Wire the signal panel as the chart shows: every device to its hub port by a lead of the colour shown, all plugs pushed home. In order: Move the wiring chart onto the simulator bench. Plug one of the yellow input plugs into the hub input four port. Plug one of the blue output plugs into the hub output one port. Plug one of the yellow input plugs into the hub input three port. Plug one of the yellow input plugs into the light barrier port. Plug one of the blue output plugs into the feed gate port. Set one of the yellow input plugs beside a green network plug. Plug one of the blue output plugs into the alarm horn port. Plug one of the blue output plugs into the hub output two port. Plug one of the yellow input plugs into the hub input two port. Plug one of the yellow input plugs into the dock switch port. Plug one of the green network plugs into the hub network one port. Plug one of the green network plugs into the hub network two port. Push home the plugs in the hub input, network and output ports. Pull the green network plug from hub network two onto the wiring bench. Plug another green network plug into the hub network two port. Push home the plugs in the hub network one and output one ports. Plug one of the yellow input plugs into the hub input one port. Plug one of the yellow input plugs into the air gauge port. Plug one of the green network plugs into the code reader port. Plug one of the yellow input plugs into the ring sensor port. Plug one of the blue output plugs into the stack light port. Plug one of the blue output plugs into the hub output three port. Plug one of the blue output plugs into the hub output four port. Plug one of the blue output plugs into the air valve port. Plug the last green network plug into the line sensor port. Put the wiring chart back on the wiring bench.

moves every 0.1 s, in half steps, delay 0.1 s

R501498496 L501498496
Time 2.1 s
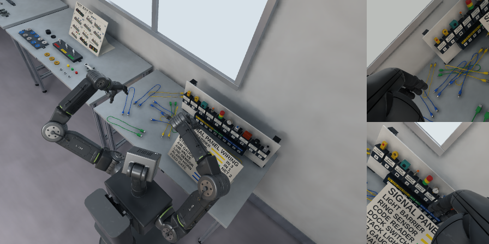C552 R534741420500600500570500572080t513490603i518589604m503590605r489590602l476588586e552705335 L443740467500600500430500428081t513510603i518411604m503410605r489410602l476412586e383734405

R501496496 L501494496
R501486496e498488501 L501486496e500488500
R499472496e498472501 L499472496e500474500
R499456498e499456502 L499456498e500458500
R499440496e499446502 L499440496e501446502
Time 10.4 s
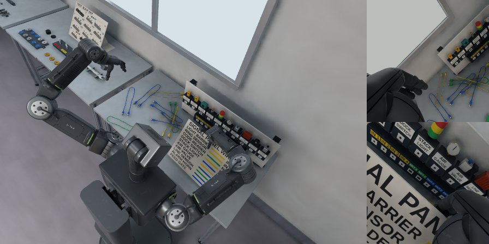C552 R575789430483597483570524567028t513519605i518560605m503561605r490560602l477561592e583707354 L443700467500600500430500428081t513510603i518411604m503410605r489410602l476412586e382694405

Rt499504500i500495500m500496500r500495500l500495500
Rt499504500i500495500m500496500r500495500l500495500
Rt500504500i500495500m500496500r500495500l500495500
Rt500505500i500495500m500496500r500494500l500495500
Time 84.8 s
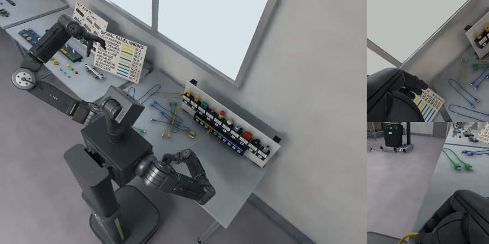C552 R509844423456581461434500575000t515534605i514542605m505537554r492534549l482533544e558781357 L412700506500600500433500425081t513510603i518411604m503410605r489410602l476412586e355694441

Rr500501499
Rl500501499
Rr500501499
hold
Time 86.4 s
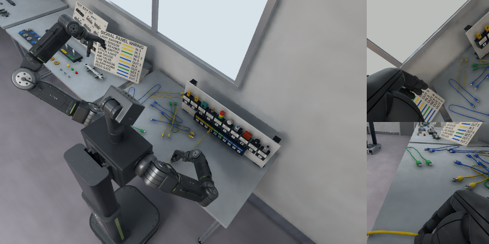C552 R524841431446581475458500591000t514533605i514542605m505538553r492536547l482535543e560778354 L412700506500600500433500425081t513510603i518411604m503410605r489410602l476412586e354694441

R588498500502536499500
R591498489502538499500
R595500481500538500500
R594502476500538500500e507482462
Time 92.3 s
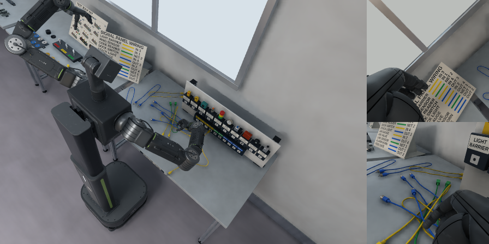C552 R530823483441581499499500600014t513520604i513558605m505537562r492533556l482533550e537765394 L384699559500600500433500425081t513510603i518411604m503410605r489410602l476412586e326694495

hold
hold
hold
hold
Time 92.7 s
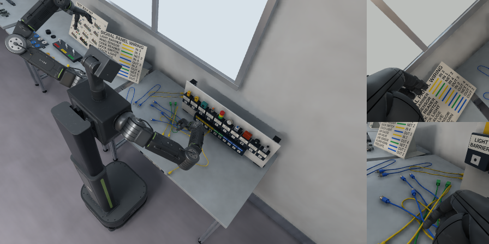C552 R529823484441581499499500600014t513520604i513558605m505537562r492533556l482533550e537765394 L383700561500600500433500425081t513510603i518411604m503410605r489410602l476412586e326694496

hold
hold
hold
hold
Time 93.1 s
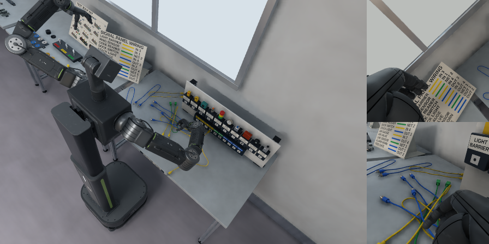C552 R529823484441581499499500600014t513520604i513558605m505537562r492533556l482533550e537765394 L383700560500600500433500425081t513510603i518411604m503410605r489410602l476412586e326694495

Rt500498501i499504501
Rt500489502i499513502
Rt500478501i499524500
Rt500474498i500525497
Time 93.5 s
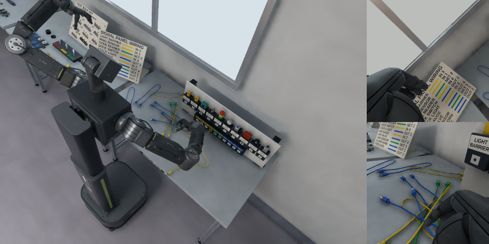C552 R529823484441581499499500600025t512514606i512567607m505537562r492533556l482533550e537765394 L383700560500600500433500425081t513510603i518411604m503410605r489410602l476412586e326694495

Rt500480497i500517497
Ri501508498
hold
hold
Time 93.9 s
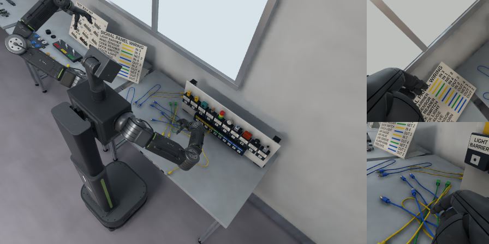C552 R529823484441581499499500600060t512490603i513589604m505537562r492533556l482533550e537765394 L383700560500600500433500425081t513510603i518411604m503410605r489410602l476412586e326694495

R481494533500516500500t500506501i500498501
R462490566500532500500t501509499i500493501
R446488596500546500500t500513494i499489496
R439492607500552500500t500513488i500488492
R438498611502554499500t500511488i500488487
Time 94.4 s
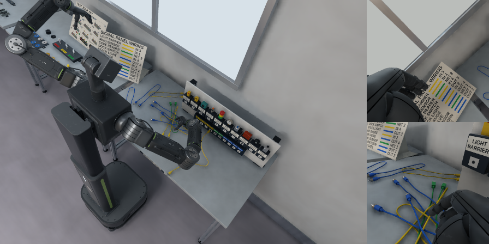C552 R525823491441581505511501599046t513500603i513581605m505537562r492533556l482533550e537766396 L383700560500600500433500425081t513510603i518411604m503410605r489410602l476412586e326694495

R435508611503554500500t501511492i501490490
R435520611504552499500t501510497i501490495
R437532606506554500500i501491499
R446552590506554500500i500495500
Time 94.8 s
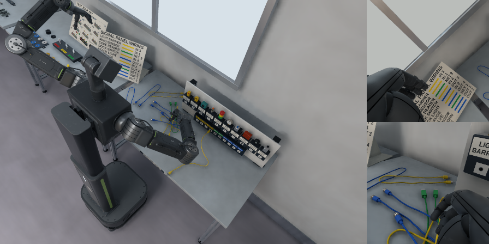C552 R517824509445581520537502593024t514514591i513566592m505537562r492533556l482533550e537769406 L383700560500600500433500425081t513510603i518411604m503410605r489410602l476412586e326694495

R459570568504556499500i501495500
R475578541503550497500
R487574519502542499500t500501500i500498500
R495554504502528499500t500500499
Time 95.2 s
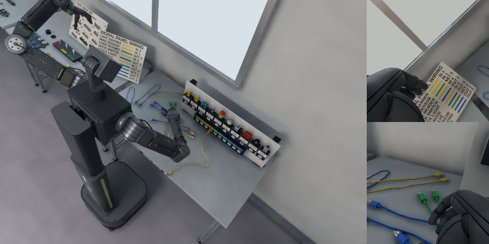C552 R510833522453581535560501580016t514518591i514559592m505537562r492533556l482533550e526784414 L383700561500600500433500425081t513510603i518411604m503410605r489410602l476412586e326694495

Rt500502499i500496499m500500499r500500499l500500499
Ri500500499m500500501r499500500l500499500
Rt500503499i500498499m500500501l500499500
Rt500501500i500502500m500500501l500500501
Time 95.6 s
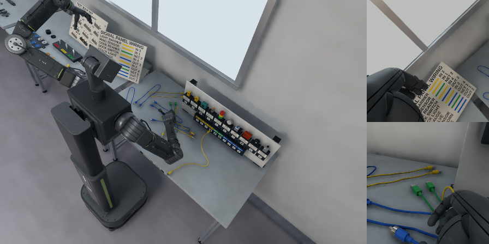C552 R509840523457581540569500572013t514520590i514556591m505536562r492533555l482533549e519791414 L383700560500600500433500425081t513510603i518411604m503410605r489410602l476412586e326694495

hold
R497500500500502500500
R481502514503508497500
R463506527506514495500
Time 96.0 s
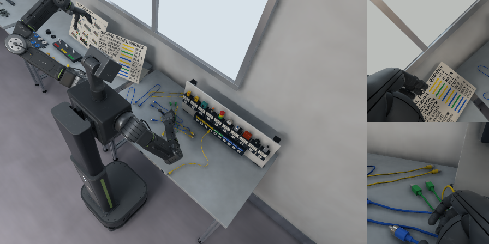C552 R509840523458581541570500572013t514521590i514558591m505536563r491533556l482533550e519791414 L383700561500600500433500425081t513510603i518411604m503410605r489410602l476412586e326694495

R452512534508516493500
R455520531506516495500
R467528523
R479532513503506497500
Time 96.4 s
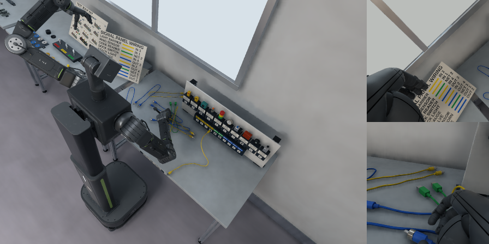C552 R503842528463581546575496566013t514521590i514558591m505536563r491533556l482533550e511797417 L383700561500600500433500425081t513510603i518411604m503410605r489410602l476412586e326694495

R490530506
R494524502
hold
R500508500
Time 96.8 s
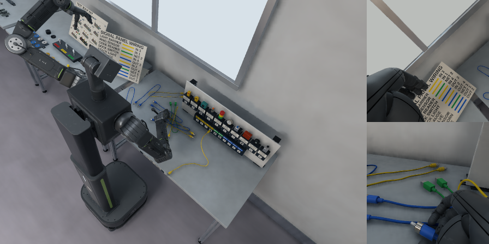C552 R501847530465581547576495565013t514521590i514558591m505536563r491533556l482533550e506800419 L383700561500600500433500425081t513510603i518411604m503410605r489410602l476412586e326694495

R499504498r501500500
Rr501501500
hold
hold
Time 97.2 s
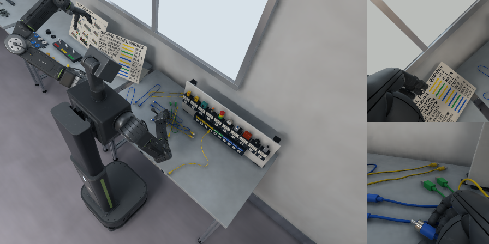C552 R501847530465581547576495565013t514521590i514558591m505536562r492534555l482533550e505800419 L383700560500600500433500425081t513510603i518411604m503410605r489410602l476412586e326694496

hold
Rl501500500
hold
R500502500r499500501e505496503
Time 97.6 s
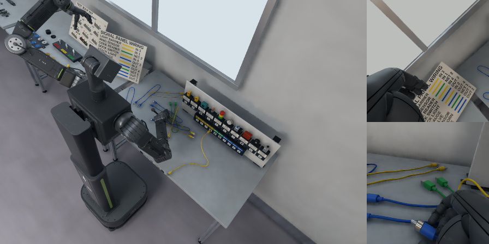C552 R501847530465581547576495565013t514521590i514558591m505536562r492534555l482533550e505800419 L383700560500600500433500425081t513510603i518411604m503410605r489410602l476412586e326694496

R504502502t500501500
Rt500505500i500496500
hold
Ri500496500l499500500
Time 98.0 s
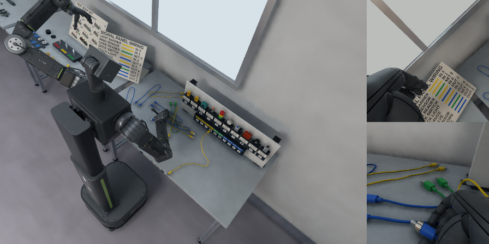C552 R501847530465581547576494565010t514524590i514556591m505536562r491534555l483533550e506800420 L383700560500600500433500425081t513510603i518411604m503410605r489410602l476412586e326694495

Ri500496500
Ri500496500
Rt500501500i500496500l501500500
Rt501502500i501495500
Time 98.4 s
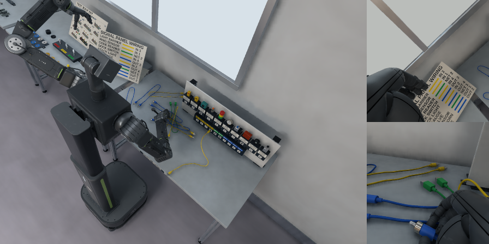C552 R501847530465581547576495565005t514526590i515552591m505536562r491534555l482533550e506800420 L383700560500600500433500425081t513510603i518411604m503410605r489410602l476412586e326694495

Rt501503500i500501500
Rt501502499i501497499r501500500
Rt501506497i501493497m500500498r500500498l500500499
Rt501510495i502489495m500500497l500500498
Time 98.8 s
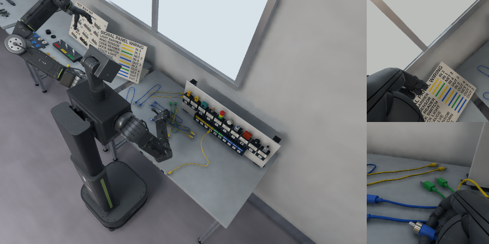C552 R501847530465581547576495565003t515527590i515551592m505536562r492534555l482533549e506800420 L383700560500600500433500425081t513510603i518411604m503410605r489410602l476412586e326694495

Rr500500498
Ri502490495m500500497r500500498l501500498
Rr500500498
Rm500500497r500500498l501500498
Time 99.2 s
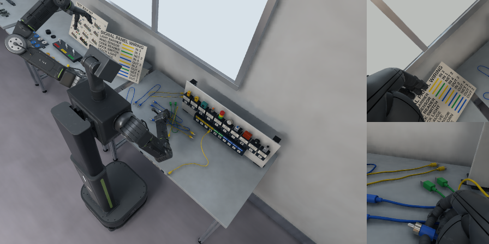C552 R502847530465581547576495565002t515528590i517549591m505537558r492534553l483533547e506800420 L383700561500600500433500425081t513510603i518411604m503410605r489410602l476412586e326694495

Rt501508497i499492496r500500498l500500498
Rt501505498i498495498m500500497r500500498
Rr500500498l500500498
Rt500506497i500494497m500500498r500500498
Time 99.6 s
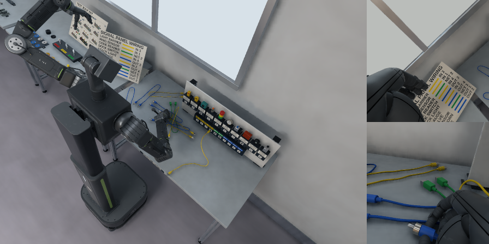C552 R502847530465581547576495565002t515527590i516549592m505537555r492534550l482533545e506799420 L383700561500600500433500425081t513510603i518411604m503410605r489410602l476412586e326694495

Rt500508497i501493496m500501498r500501498l500501499
Rt501509497i502492496l500501499
Rt501510496i502491495
Rt501511495i502490495r500501499l500501499
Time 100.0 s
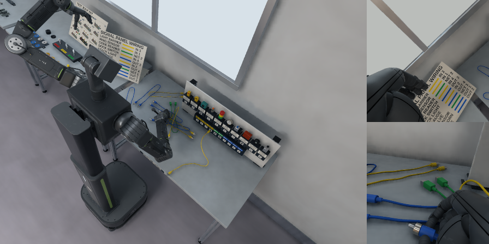C552 R501847530465581547576495565003t515527590i516549591m505538553r492535548l482534544e506799420 L383700561500600500433500425081t513510603i518411604m503410605r489410602l476412586e326694495

Rt501509496i501491496
Rt501506498i500494498
Rt500505498i499495497r499501499
hold
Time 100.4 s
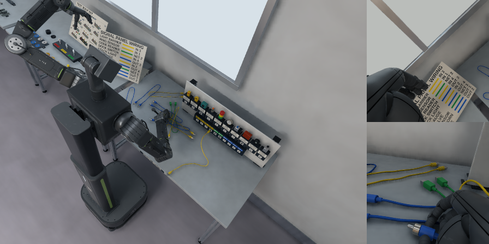C552 R501847530465581547576495565003t515528590i516549592m505538553r492535547l482535543e506800420 L383700561500600500433500425081t513510603i518411604m503410605r489410602l476412586e326694495

Rt501507497i501493496
Rt501508497
Rt501509496i502491496
Rt501510496i502490495
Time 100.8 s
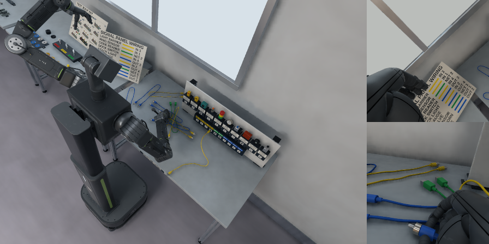C552 R501847530465581547576495565003t515528590i516549592m505538553r491536547l482535543e506799420 L383700561500600500433500425081t513510603i518411604m503410605r489410602l476412586e326694495

Rt501509496i501491496
Rt500506498i499494497e489506499
Ri499494497e463520495
Rt501507497i501493496e435532493
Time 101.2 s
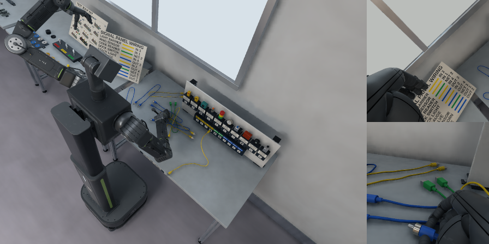C552 R502847530465581547576495565003t515527590i515549592m505538553r491536547l482535543e506800420 L383700561500600500433500425081t513510603i518411604m503410605r489410602l476412586e326694495

Rt501509496i502492496e412540494
R500500497t501510496i502491495e398540499
Rt501511495i502490494e389534507
R502494496t502512494i502489493e403526508
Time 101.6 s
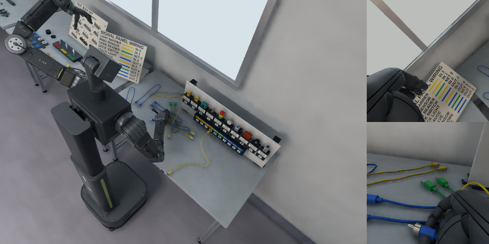C552 R501847530464581547576495565003t514528590i516549592m505538553r491536547l482535543e496805419 L383700561500600500433500425081t513510603i518411604m503410605r489410602l476412586e326694495

R503480492t502513494i502488493e443514502
R514456482t501512494i502489494e498502486
R531428462t501510495i502490495e539494463
R550412442503504503500t501506497i501494497e558488441
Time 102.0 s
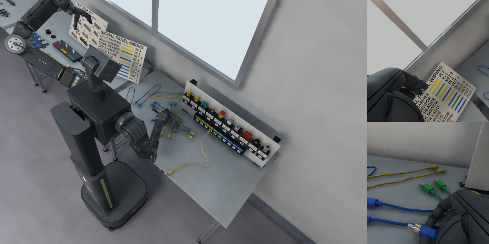C552 R502844529465581547576495565002t514528590i517548592m505538553r491536547l482535543e485808419 L383700561500600500433500425081t513510603i518411604m503410605r489410602l476412586e326694495

R568410419506510513500i499493497
R580414406511516522500t502508497i501492496
R586422395515520529500t502510496i501491495
R591428391518520532500t502511495i502490494
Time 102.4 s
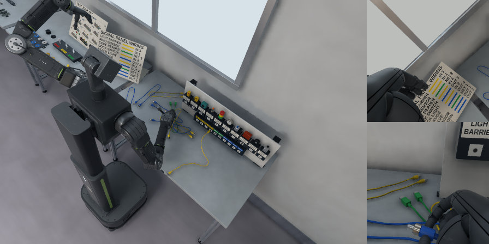C552 R512831518463577552580498561003t514527590i516548592m505538553r491536547l482535543e493806409 L383700560500600500433500425081t513510603i518411604m503410605r489410602l476412586e326694495

R594432388519520534500t502512494i502489493
R594432388522520534500t502513494i501488493
R594432388523520533500
R594432388525520531500
